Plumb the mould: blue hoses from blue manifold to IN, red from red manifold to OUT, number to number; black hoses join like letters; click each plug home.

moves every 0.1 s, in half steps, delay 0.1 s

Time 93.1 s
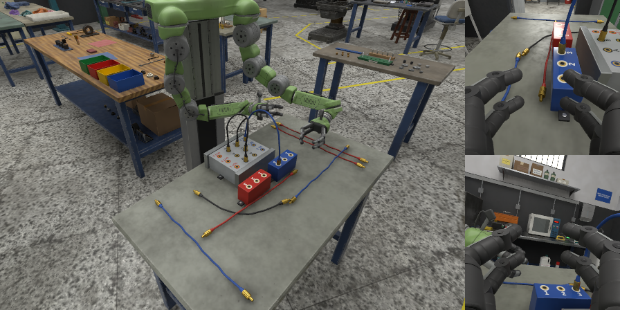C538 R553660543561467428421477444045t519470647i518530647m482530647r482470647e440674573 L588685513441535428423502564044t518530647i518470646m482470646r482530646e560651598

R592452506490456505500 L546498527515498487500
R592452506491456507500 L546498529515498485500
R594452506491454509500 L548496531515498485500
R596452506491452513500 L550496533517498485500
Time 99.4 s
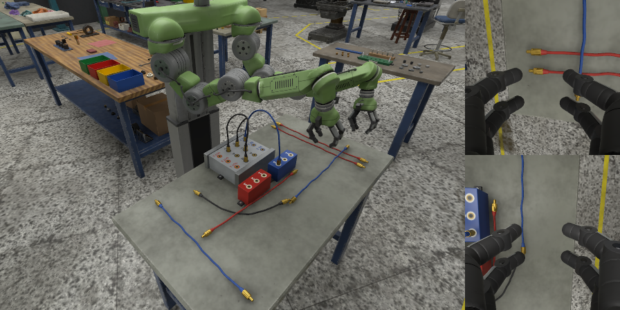C538 R585645458526596514575489435044t519470647i518530647m482530647r482470647e499601480 L649673521505597476430521568044t518530647i518470646m482470646r482530646e575636556

hold
hold
R488518505498500502500e502522500 L495506514e504498500
R480544501498500504500e502520500 L493518520504500500500e498512506
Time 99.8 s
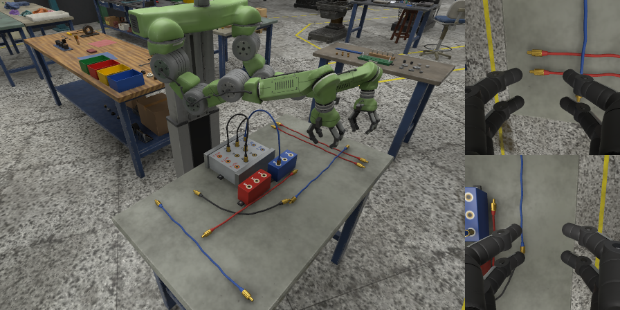C538 R585645457526596514575489434044t519470647i518530647m482530647r482470647e499601480 L649673520505597476430521569044t518530647i518470646m482470646r482530646e575636555

R474570498495500510500 L490530527508498501500
R470582498493502516500 L490536529510498501500
R468596500491502519500 L492540534514496501500
R466602502489502519500 L492542538516496503500
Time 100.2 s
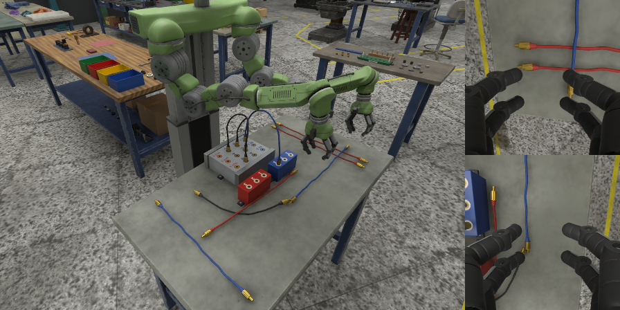C538 R580660457517598510575494434044t519470647i518530647m482530647r482470647e498607482 L648680526505598481429516569044t518530647i518470646m482470646r482530646e573639557

R462604501489502519500 L489542539518496503500
R460602501491504517500 L487542539518496505500
R462594501491504513500 L488538537518496503500
R466586500491504511500 L490534533514496501500
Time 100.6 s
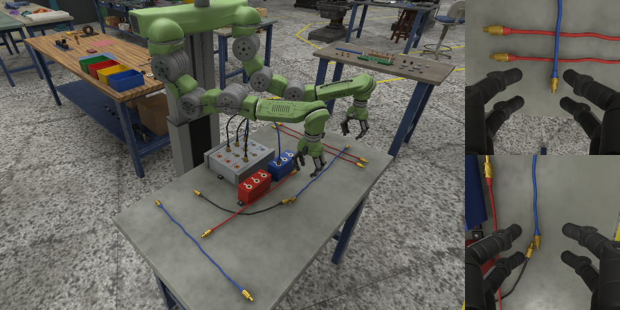C538 R572682457504600503574499433044t519470647i518530647m482530647r482470647e497617484 L646689535502600494427506568044t518530647i518470646m482470646r482530646e572643558

R474570500493502508500 L490536527510498501500
R482556501496502504500 L493534520508498501500
R490530501 L495520512
R494512502
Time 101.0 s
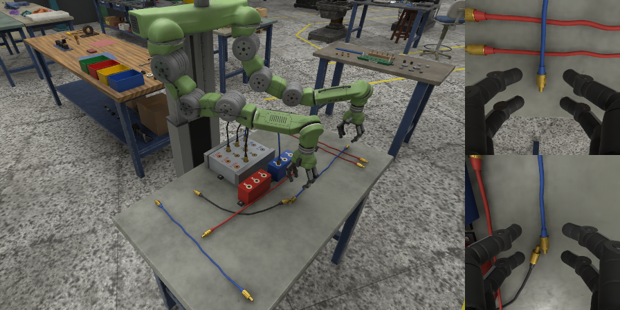C538 R568696457499600499573500432044t519470647i518530647m482530647r482470647e496624486 L645697540501600501425500567044t518530647i518470646m482470646r482530646e570646558

R498498500500500500500
hold
L496498500
R496498502
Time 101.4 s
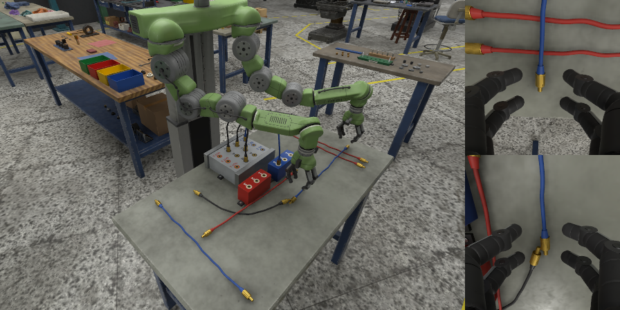C538 R568697457499600499573500432044t519470647i518530647m482530647r482470647e496625486 L645697540501600501425500567044t518530647i518470646m482470646r482530646e570646558

hold
hold
L498498500
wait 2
L496498500
hold
L496508500t500495500i500505500m500505500r500495500
L498524500t500489500i500511500m500511500r500489500
L500542500t500489500i500512500m500511500r500489500
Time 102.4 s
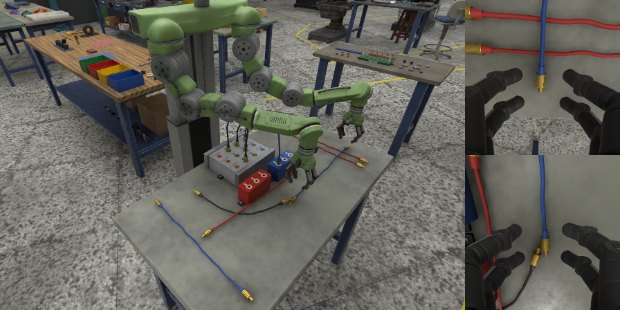C538 R568697457499600499573500432044t519470647i518530647m482530647r482470647e496625486 L645698540501600501425500567043t518529647i518470646m482471646r482529646e570646558

L500550498500502500500t500488496i500517495m500517495r500483495
L498552500t500499500i500501500m500501500r500499500
L498546500t500496499i500506499m500506499r500494499
L498538500t500482493i500525489m500524489r500476489
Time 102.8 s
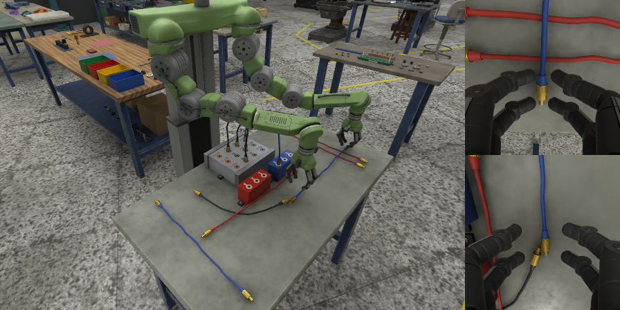C538 R568697457499600499573500432044t519470647i518530647m482530647r482470647e496625486 L646708540501600501426500567014t518516645i518485644m482486644r482514644e570648558

L498528500t500501501i500499501m500498501r500502501
L496518500m500493503r500507503
Lt500510504i500486505m500491504r500508503
L494510498m500494503r500506503
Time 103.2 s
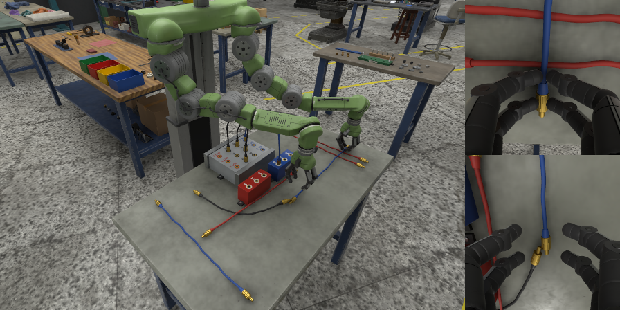C538 R567697457499600499573500432044t519470647i518530647m482530647r482470647e496625486 L646714540501600501426500567012t518515645i518487645m482483646r482517646e570650558

L490506493m500498501r500502501
L487506491t500503501i500497501m500499500
Li500497501r500499500
hold
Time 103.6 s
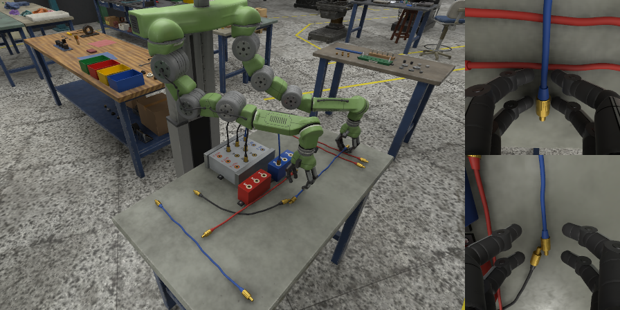C538 R568697457499600499573500432044t519470647i518530647m482530647r482470647e496625486 L646714539501600501426500567017t518516646i518483646m482481647r482519647e570650558

Lt500504502
hold
Lt500505502
Li500497502m500501500
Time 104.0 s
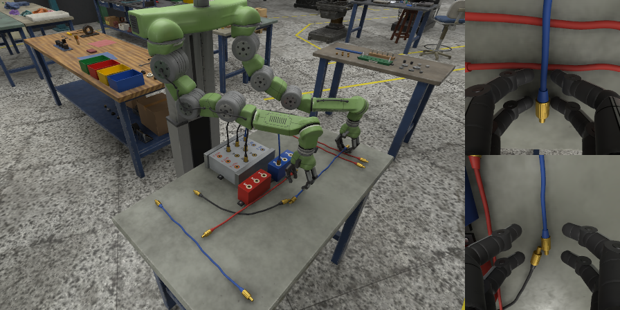C538 R568697457499600499573500432044t519470647i518530647m482530647r482470647e496625486 L645714539501600501426500567017t518516646i518483646m482481647r482518647e570650558

Lt500506502r500501500
Lt500499501i500502501m500504500r500495500
Lt500497501i500504500m500505500
L492506499t500496501i500505500m500505500
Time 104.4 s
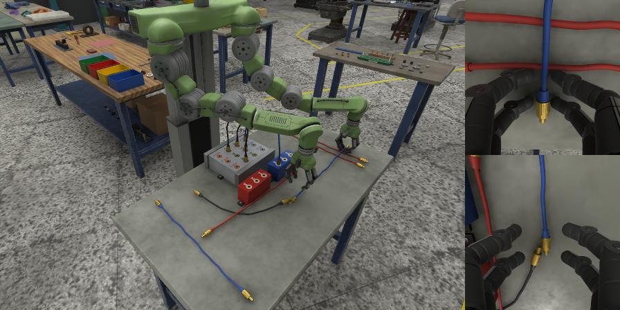C538 R568697457499600499573500432044t519470647i518530647m482530647r482470647e496625486 L645714539501600501426500567017t518517646i518483647m482482647r482518647e570650558

Lt501500500i500506500m500501500r500499500
Lt500501500i500506500
Li500506499
Li500506499
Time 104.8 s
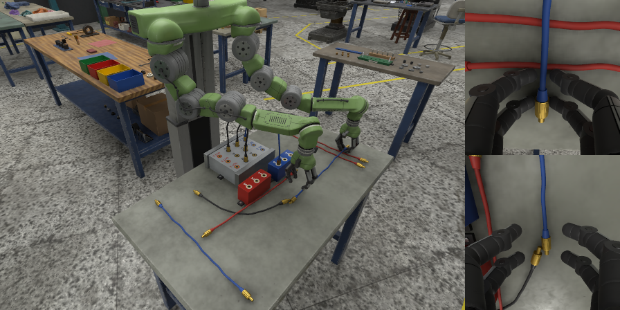C538 R567697457499600499573500432044t519470647i518530647m482530647r482470647e496625486 L645714539501600501426500567013t519516647i518487647m482484647r482516647e570650558

Li500506499
Li500505500
Li500505500
Li500506499
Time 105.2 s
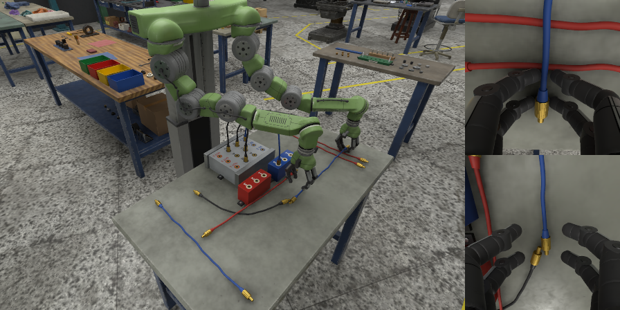C538 R568697457499600499573500432044t519470647i518530647m482530647r482470647e496625486 L645714538501600501426500567009t518516646i518491647m482484647r482516647e570650558

Li500506499
Li500506499
Li500506499
Li500506499
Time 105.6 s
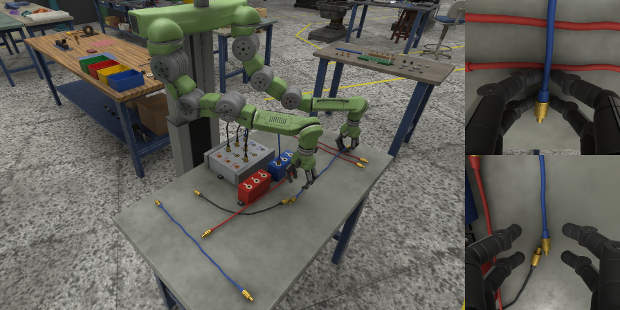C538 R568697457499600499573500432044t519470647i518530647m482530647r482470647e496625486 L645714538501600501426501567008t518516647i518493647m482484647r482516647e570650558

Li500507499
Lt500494498i500509496m500509497r500491497
Lt500476488i500533478m500535481r500465480
Lt500461474i500548453m500551458r500448457
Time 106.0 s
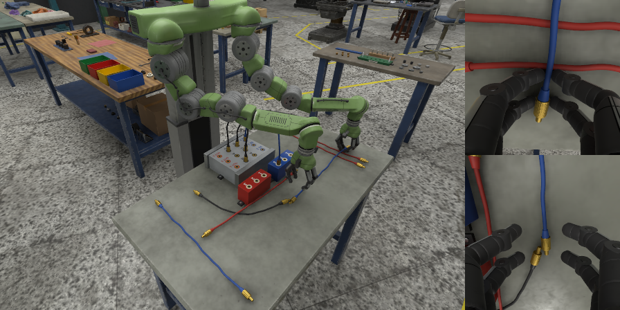C538 R568697457499600499573500432044t519470647i518530647m482530647r482470647e496625486 L645714538501600501426501567006t518517647i518495647m482485647r482516647e570650558

Lt500456466i500553439m500555445r500444444
L494500502i500553440m500553447
L494488502t500459468i500553441m500553449r500444445
L494474500r500444446
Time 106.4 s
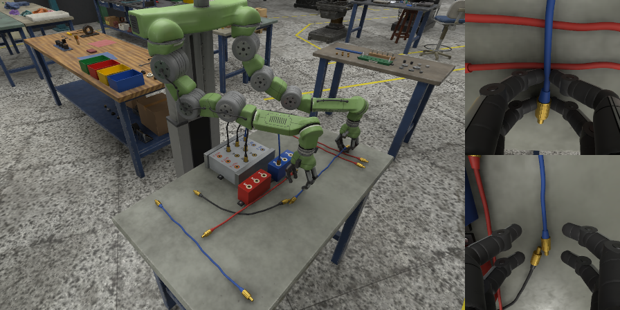C538 R568697457499600499573500432044t519470647i518530647m482530647r482470647e496625486 L645714538501600501426500567002t518513645i518495646m482489645r482515646e569650558

R496498500 L496460500
R494498498e502510498 L496456502
R494500496e502514496 L500458506500502500500
R496502496e504510496 L499468508
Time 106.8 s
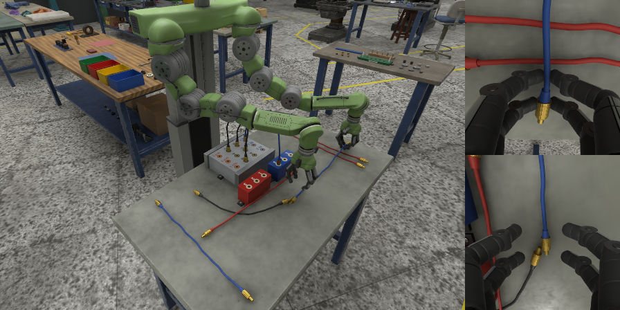C538 R568697457499600499573500432044t519470647i518530647m482530647r482470647e496626486 L645708539501600501426500567002t518513644i518495646m482489645r482515646e569649558

R498500496e504502496 L500482506
hold
hold
R496498502
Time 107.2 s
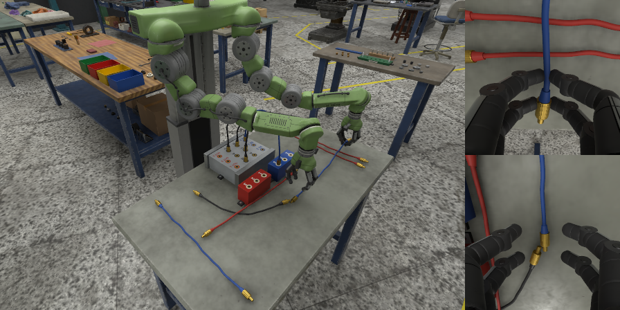C538 R568697456499600499573500432044t519470647i518530647m482530647r482470647e496627485 L645704540501600501427500568002t518513644i518495646m482489645r482515646e570648558

hold
hold
R496518500t500504500i500497500m500497500r500503500e504516498 Le504496498
R496536498t500509500i500491500m500491500r500509500e504532496 Le504494498
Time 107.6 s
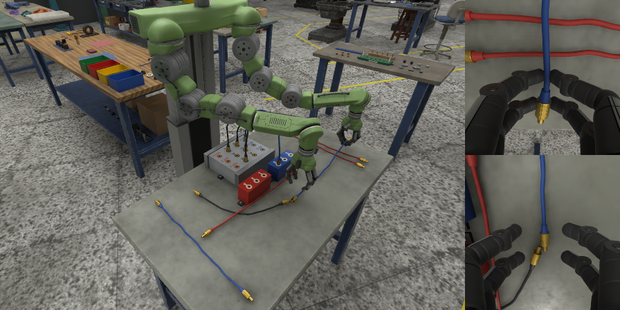C538 R568697456499600499573500432044t519470647i518530647m482530647r482470647e496628485 L645704540501600501427500568002t518513644i518495646m482489645r482515646e570648558

R496550496500498500500t500504500i500497500m500497500r500503500
R498552496t500514496i500480494m500480494r500520494
R496550498t500503500i500497500m500498500r500502500
R496542500t500504500i500496500m500496500r500504500
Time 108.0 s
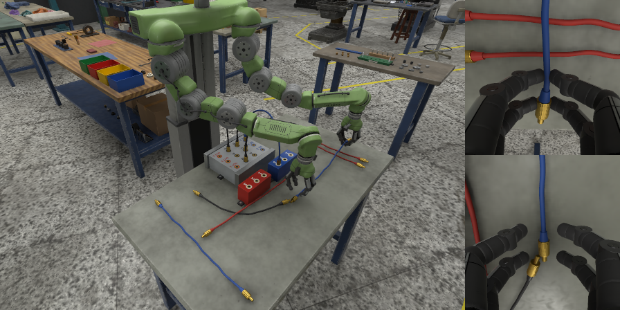C538 R568707455498600499574501433029t519478646i518522646m482523646r482477646e497633485 L645704540501600501427500568002t518513644i518495646m482489645r482515646e570648558

R496534500t500508498i500489497m500489497r500511497
R496528500t500526487i500464480m500464480r500536480
R496514500t500503499i500495499m500496499r500504499 Lt500459469
Rt500491504i500512505m500506503r500495503
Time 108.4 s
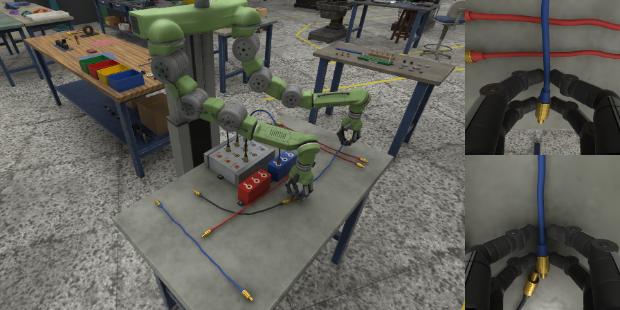C538 R568714455499600499574500433001t519490643i518507642m482513644r482486644e498635484 L645704540501600501427500568002t518513644i518495646m482489645r482515646e570648558

Rt500490505i500514506m500507504r500494504
R496508502500498500500t500493503i500514505m500506503r500495503
Ri500506502m500502502
Ri500505501m500501501
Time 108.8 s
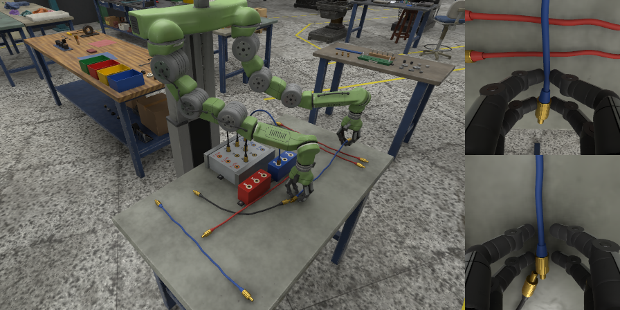C538 R568714455499600498574499433018t519483646i518517647m482519647r482482647e498635484 L645704540501600501427500568002t518513644i518495646m482489645r482515646e570648558

Rt500497501r500498501
Rt500502500i500498500m500496499r500502500
Rt500505500i500495500m500493499r500506500
hold
Rt500505500i500494500m500494500r500506500
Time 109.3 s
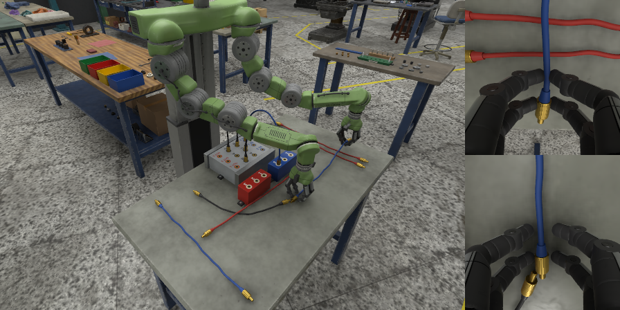C538 R568714455499600498574499433016t519485647i518517647m482515647r482484647e498635484 L645704540501600501427500568002t518513644i518495646m482489645r482515646e570648558

Rt500505500i500495500m500500499r500501500
Rt500505500i500495500m500500499
Rt500505500i500494500
Rt500505500
